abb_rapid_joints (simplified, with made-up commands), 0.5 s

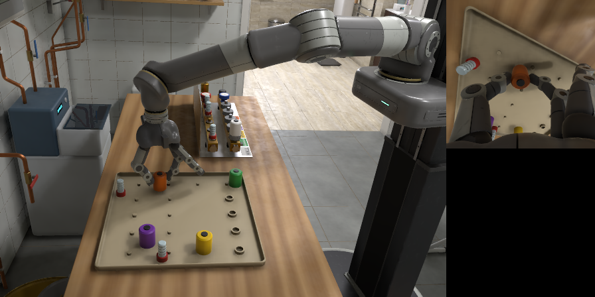R joints -23 81 -57 64 41 79 115, 746 -44 51, -3 -1 -100, -98 -20 3, 30, tips 0 -29 175, 30 112 168, 0 25 177, -30 112 168. Torso joints 891. Base. Camera 891 944 677, -28 -84 -47, -96 28 6
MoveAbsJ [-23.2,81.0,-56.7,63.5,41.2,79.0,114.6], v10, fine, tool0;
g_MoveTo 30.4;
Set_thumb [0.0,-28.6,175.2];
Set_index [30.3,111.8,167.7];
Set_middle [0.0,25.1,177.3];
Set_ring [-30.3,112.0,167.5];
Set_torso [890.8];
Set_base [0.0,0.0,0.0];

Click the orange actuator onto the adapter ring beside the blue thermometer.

MoveAbsJ [-27.3,70.9,-59.0,80.7,39.8,77.7,102.9], v200, fine, tool0;
g_MoveTo 15.7;
Set_thumb [0.0,-3.7,165.5];
Set_index [30.3,105.3,172.3];
Set_middle [0.0,-11.4,160.4];
Set_ring [-30.3,109.0,169.7];
Set_base [-0.1,0.0,0.0];
